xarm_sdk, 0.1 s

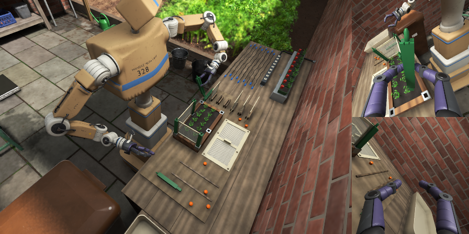R 362 -343 235, 97 25 0, 16 -60 78, 38, tips 0 -28 146, 0 27 147. L 311 245 257, -8 -88 -47, -87 29 -39, 14, tips 0 14 144, 0 -16 145. Base. Camera 675 -620 1073, -33 52 -79, 82 58 4
right.set_servo_cartesian([362.5, -342.7, 234.9, 90.2, -38.5, 104.6])
right.set_gripper_position(255)
right.move_thumb(0.0, -27.7, 145.8)
right.move_index(0.0, 26.7, 146.5)
left.set_servo_cartesian([311.1, 244.7, 257.0, -140.1, -52.4, -141.9])
left.set_gripper_position(93)
left.move_thumb(0.0, 14.3, 144.0)
left.move_index(0.0, -16.2, 145.2)
base.move(0.0, 0.0, 0.0)

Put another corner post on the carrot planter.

right.set_servo_cartesian([362.6, -342.8, 234.9, 90.2, -38.5, 104.6])
right.set_gripper_position(259)
right.move_thumb(0.0, -28.0, 145.9)
right.move_index(0.0, 26.7, 146.6)
left.set_servo_cartesian([324.8, 260.6, 232.9, -148.6, -65.2, -125.0])
left.set_gripper_position(1)
left.move_thumb(0.0, -18.8, 123.0)
left.move_index(0.0, 32.8, 106.3)
base.move(0.0, 0.2, 0.0)
